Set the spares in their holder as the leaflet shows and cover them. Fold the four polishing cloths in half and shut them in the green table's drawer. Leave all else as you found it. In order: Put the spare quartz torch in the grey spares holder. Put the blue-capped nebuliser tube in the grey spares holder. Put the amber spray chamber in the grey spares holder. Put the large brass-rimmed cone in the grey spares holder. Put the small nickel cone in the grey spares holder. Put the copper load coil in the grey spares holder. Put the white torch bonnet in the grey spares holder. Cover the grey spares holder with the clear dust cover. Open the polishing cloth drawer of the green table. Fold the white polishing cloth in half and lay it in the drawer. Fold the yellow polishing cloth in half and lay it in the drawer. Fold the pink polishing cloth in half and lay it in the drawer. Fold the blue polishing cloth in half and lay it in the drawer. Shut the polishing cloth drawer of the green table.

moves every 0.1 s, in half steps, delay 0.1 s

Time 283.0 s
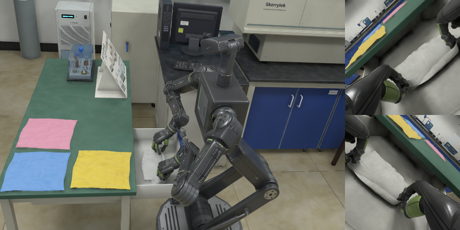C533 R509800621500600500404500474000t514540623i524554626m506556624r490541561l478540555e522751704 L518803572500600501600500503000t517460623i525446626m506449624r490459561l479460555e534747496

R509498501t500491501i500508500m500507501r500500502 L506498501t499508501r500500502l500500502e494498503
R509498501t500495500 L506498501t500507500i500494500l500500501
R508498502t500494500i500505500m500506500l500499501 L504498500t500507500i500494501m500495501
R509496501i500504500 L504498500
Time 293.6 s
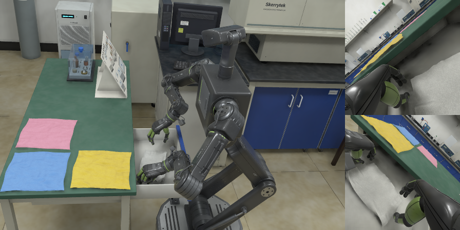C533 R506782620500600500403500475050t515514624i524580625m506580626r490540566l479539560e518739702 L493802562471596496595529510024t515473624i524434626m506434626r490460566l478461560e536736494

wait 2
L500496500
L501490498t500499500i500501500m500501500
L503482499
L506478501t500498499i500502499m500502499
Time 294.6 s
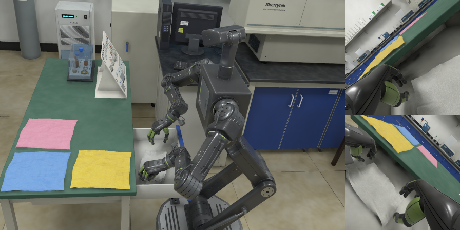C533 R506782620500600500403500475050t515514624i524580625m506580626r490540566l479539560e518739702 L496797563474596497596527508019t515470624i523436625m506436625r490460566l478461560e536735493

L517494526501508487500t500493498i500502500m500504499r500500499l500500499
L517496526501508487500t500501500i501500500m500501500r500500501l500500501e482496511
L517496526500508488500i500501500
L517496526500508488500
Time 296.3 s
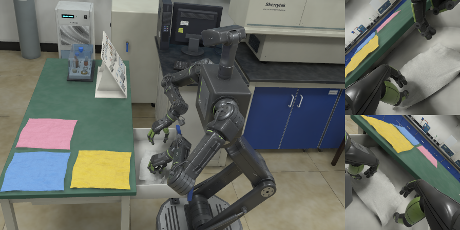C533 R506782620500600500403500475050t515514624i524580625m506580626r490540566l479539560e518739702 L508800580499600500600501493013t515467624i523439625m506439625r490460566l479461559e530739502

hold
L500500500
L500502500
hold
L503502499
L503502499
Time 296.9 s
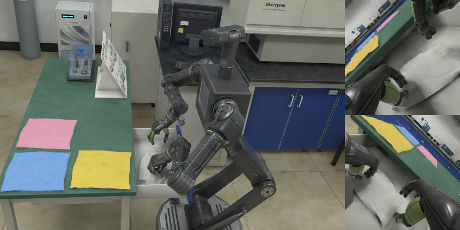C533 R506782620500600500403500475050t515514624i524580625m506580626r490540566l479539560e518739702 L508801580499600500600501493013t515467624i523439625m506439625r490460566l479461559e530739502

L500502500
L500502500
hold
L503502499
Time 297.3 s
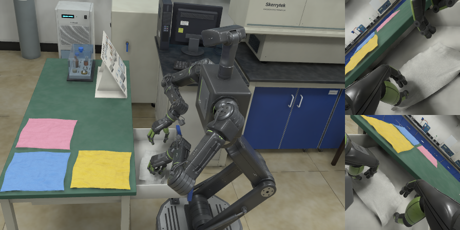C533 R506782621500600500403500475050t515514624i524580625m506580626r490540566l479539560e518739702 L508802580499600500600501493013t515467624i523439625m506439625r490460566l479461559e530739502

hold
L505502499500498500500
L509502501500496500500
L511502502500494500500
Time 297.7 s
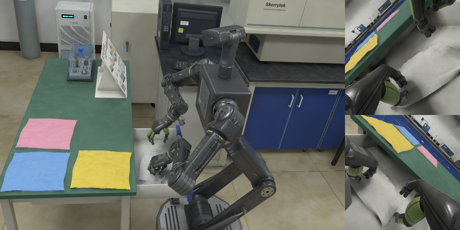C533 R506782620500600500403500475050t515514624i524580625m506580626r490540566l479539560e518739702 L509802580499600500600501494013t515467624i523439625m506439625r490460566l479461559e531740502

L512500500500492500500
L513502501500492500500
L516502500500492500500
L516502500500492500500
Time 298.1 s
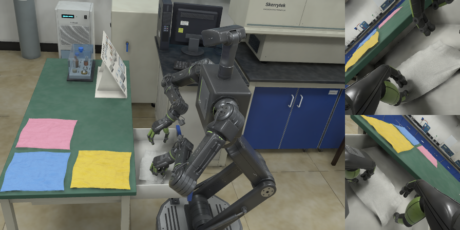C533 R506782621500600500403500475050t515514624i524580625m506580626r490540566l479539560e518739702 L511803580499600500600501499013t515467624i523439625m506439625r490460566l479461559e532742504

L513502501500492500500
L515502502500494500500
L515502502500494500500t500502501
L517502503498492499500
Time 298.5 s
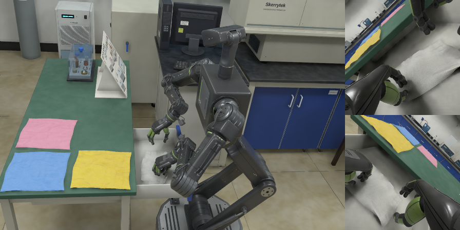C533 R506782621500600500403500475050t515514624i524580625m506580626r490540566l479539560e518739702 L514803580499600500600501505012t515466624i523439625m506439625r490460566l479461559e534745505

L517502503498492499500
L515502502500492500500t500503501
L515502502500494500500t500504501
L515502502501494498500
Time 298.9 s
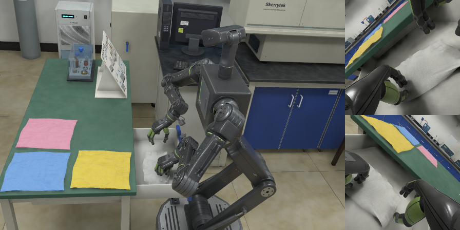C533 R506782621500600500403500475050t515514624i524580625m506580626r490540566l479539560e518739702 L517803581499600500599501511011t515465624i523439625m506439625r490460566l479461559e535747507

L512502500
L507502500500498500500t501504501
Lt501504501
hold
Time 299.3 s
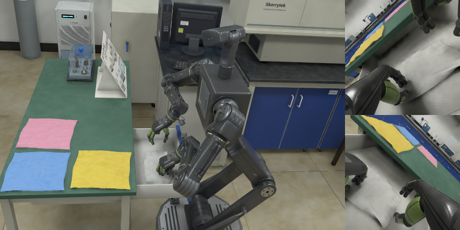C533 R506782621500600500403500475050t515514624i524580625m506580626r490540566l479539560e518739702 L519803581499600500599501514012t515466624i523439625m506439625r490460566l479461559e536749508

L503502499t500504501
hold
L500498500t500505501
L501494498
L501490498t500505500i500498500m500498500
L498480496t500500499
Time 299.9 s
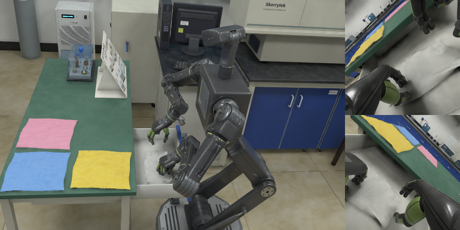C533 R506782621500600500403500475050t515514624i524580625m506580626r490540566l479539560e518739702 L519802581500600500599500514017t515471625i523439625m506439625r490460566l479461559e536749508

L494470494t500501499i500496500m500496500
L488466493500506500500
L483468490500514500500t500502500i500497500m500497500
L484474488500524500500
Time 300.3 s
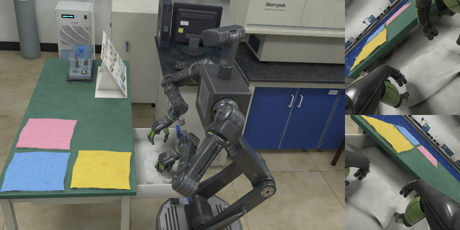C533 R506782621500600500403500475050t515514624i524580625m506580626r490540566l479539560e518739702 L517796580499600500599501510022t515472624i523435625m506435625r490460566l479461559e535747507

L484482488500530500500t500502500i500498500m500498500e484456463
L488488488500530500500e486454464
L489488491500530500500t500502500i500498500m500498500e495458465
L489490491500532500500e499460467
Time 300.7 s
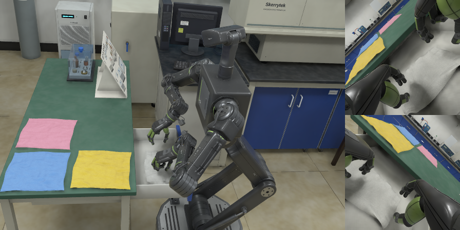C533 R506782620500600500403500475050t515514624i524580625m506580626r490540566l479539560e518739702 L513793578500600500599500489026t515474624i523433625m506433625r490460566l479461559e532738499

L491492492500532500500t500502500i500498500m500498500
L491494492500532500500
L490494494500530500500t500502500i500498500m500498500
L490496494500530500500t500502500m500498500
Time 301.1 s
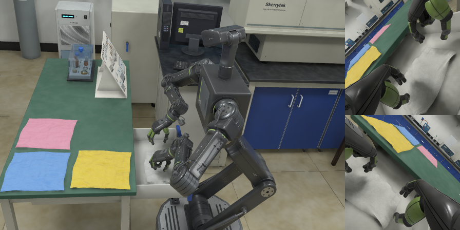C533 R506782620500600500403500475050t515514624i524580625m506580626r490540566l479539560e518739702 L511792576500600500594500466030t515476624i524431625m507431625r490460566l479461559e532730492

L490496494500532500500t500503500i500498500m500498500
L489496496500532500500i500498500m500498500
L489498496500530500500i500498500m500498500e492460486
L489498496500530500500
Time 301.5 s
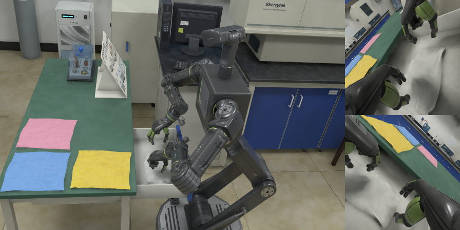C533 R506782620500600500403500475050t515514624i524580625m506580626r490540566l479539560e518739702 L508791575500600500583500444035t515478624i524428625m507428625r490460566l479461559e532722488

L488500497500530500500t500502500i500498500m500498500
L489502498500532500500m500499500
L489500498500532500500i500498500m500499500
L489500498500530500500i500499500m500499500
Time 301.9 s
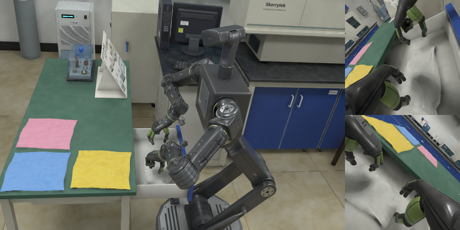C533 R506782620500600500403500475050t515514624i524580625m506580626r490540566l479539560e518739702 L505791574500600500568500426039t514480624i524426625m507426625r490460566l479461559e530714486

L489502498500530500500t501502500i500499500m500498500
L489504498500532500500
L489506498500532500500t500502500i500498500
L491506499498530499500i500499500m500499500
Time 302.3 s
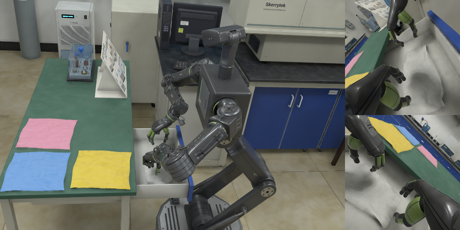C533 R506782620500600500403500475050t515514624i524580625m506580626r490540566l479539560e518739702 L503792574500600500549500413042t515482624i524425625m507424625r490460566l479461559e525707487

L491506499498530499500t500502500i500498500m500499500
L491506499500528500500t500501500i500499500
L492506498500524500500t500501500m500499500
L496504500500518500500
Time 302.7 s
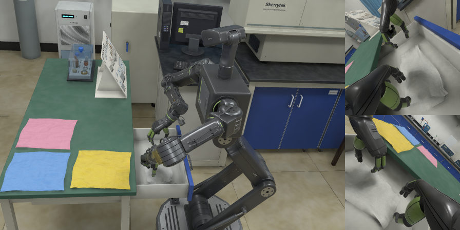C533 R506782620500600500403500475050t515514624i524580625m506580626r490540566l479539560e518739702 L500794574500600500529500404045t515483624i524423625m507423625r490460566l479461559e516697494

L498504499500512500500
L500502500
hold
L503498499500500500500
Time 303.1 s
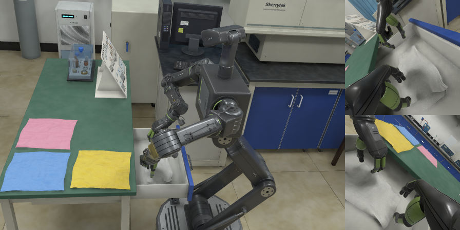C533 R506782620500600500403500475050t515514624i524580625m506580626r490540566l479539560e518739702 L499795573500600500521500402045t515483624i524423625m507423625r490460566l479461559e512692499

hold
L500498500
L499502502
L499508502
L499512502
L498516503
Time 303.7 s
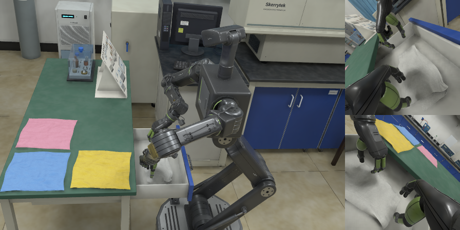C533 R506782620500600500403500475050t515514624i524580625m506580626r490540566l479539560e518739702 L499796574500600500521500402045t515483624i524423625m507423625r490460566l479461559e511693499

L498518503
L498518503
L497514501
L499510502
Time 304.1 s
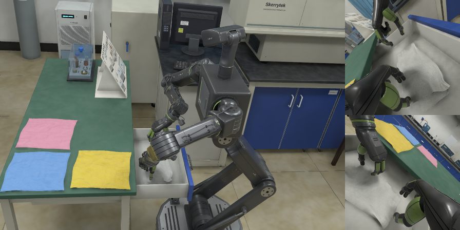C533 R506782620500600500403500475050t515514624i524580625m506580626r490540566l479539560e518739702 L498800574500600500521500402045t515483624i524423625m507423625r490460566l479461559e511696500

hold
hold
hold
hold
hold
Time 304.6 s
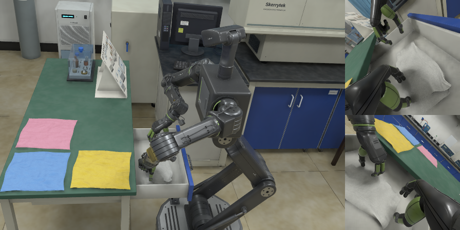C533 R506782620500600500403500475050t515514624i524580625m506580626r490540566l479539560e518739702 L498802574500600500521500402045t515483624i524423625m507423625r490460566l479461559e511698501

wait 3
L503502499
L502504501
L500504500
L502504501
L503506499
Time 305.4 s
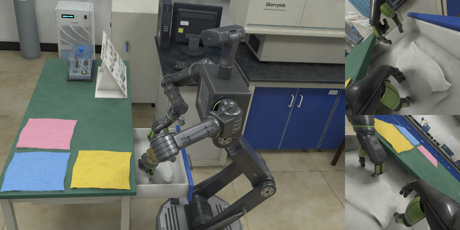C533 R506782620500600500403500475050t515514624i524580625m506580626r490540566l479539560e518739702 L498802574500600500521500402045t515483624i524423625m507423625r490460566l479461559e511699501

L503506499
hold
hold
Li500499500
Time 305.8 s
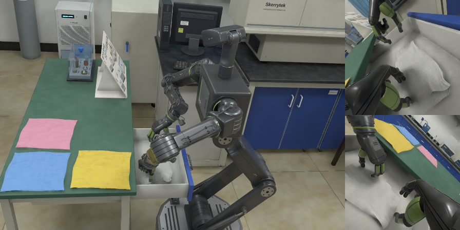C533 R506782620500600500403500475050t515514624i524580625m506580626r490540566l479539560e518739702 L498803575500600500521500402046t515484624i523423625m506423625r490460566l479461559e511699501

Lm499499500
hold
hold
Lm500499501
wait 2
Lt501500501
Lt500495500i500504500m500505500
L500504500
L501504503t500495500i500505500m500505500
L500504504t500495500i500505500m500505500
L500504504m500505500
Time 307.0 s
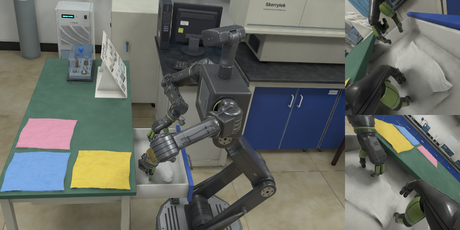C533 R506782620500600500403500475050t515514624i524580625m506580626r490540566l479539560e518739702 L498803575500600500521500402040t515482624i523426625m506427625r490460566l479461559e510699501

L500504504t501495500i500505500m500505500
L501504505t501495500i500505500m500505500
L501504505t501494500i500505500m500505500
L501502505t501494500i500505500m500505500
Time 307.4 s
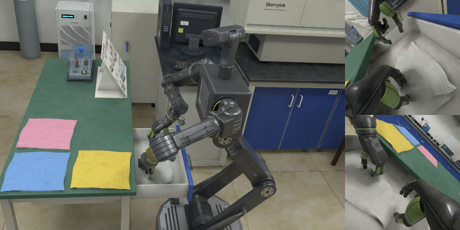C533 R506782620500600500403500475050t515514624i524580625m506580626r490540566l479539560e518739702 L497803576500600499521499402032t514479625i523432625m506433625r490460566l479461559e510699502

L501504505t501493500i500505500m500505500
L501504505t500493500i500505500m500505500
L500504504t500493499i500505500m500505500
L499504506t500493499i500505500m500505500
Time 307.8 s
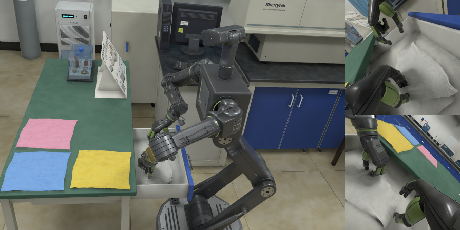C533 R506782620500600500403500475050t515514624i524580625m506580626r490540566l479539560e518739702 L497803577500600499521499402019t515474625i524439625m506440625r490460566l479461559e509700503

L500504507t501493500i500505500m500505500
L500502504i500505500m500505500
L500504504t501494500i500505500m500505500
L500504504t501492499i500506499m500505500
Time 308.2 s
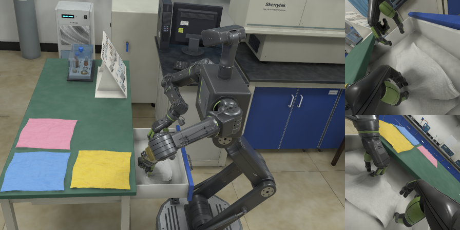C533 R506782620500600500403500475050t515514624i524580625m506580626r490540566l479539560e518739702 L497803579500600499521499402008t514469625i524445626m506446625r490460566l479461559e509700504

L501504503t500491499i500506499m500505500
L501502503t500492499i500505499m500504500
Lt501491497i499502499m500503498
L502504501t502480493i497507497m499508495r500500498l500500498
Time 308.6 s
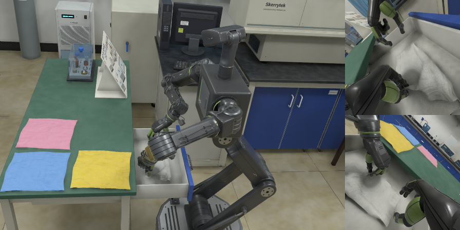C533 R506782620500600500403500475050t515514624i524580625m506580626r490540566l479539560e518739702 L497803580500600499521499402000t515466626i524450625m506451626r490460566l479461559e508700504

Lt503471489i496511495m498513493r500500497l501500497
Lt504469488i496513495m498514493r500500497
Lr500500497l501499497
Lr500500497
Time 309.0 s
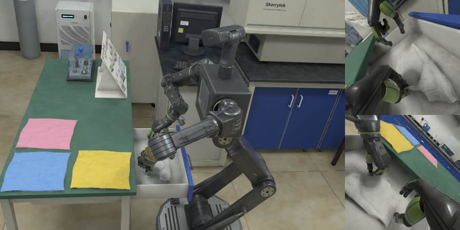C533 R506782620500600500403500475050t515514624i524580625m506580626r490540566l479539560e518739702 L496803580500600500521500402000t515465625i524451625m508451626r490460563l479461557e508700505

Lt503469487i496513494r500500497l500500498
Lr500500497l500500498
L503498499l500500498
Lr500499498l500499498
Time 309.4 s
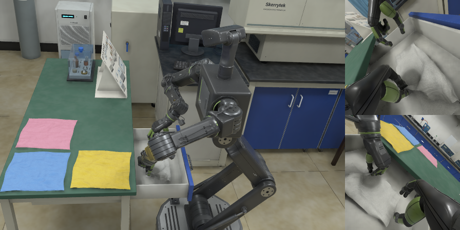C533 R506782620500600500403500475050t515514624i524580625m506580626r490540566l479539560e518739702 L496803580500600500521500402000t515465626i519451625m508452626r490460559l479460554e508700505

L503496499
L503490499r500499499l500499499
L505484499r500499499l500499499
L507480500
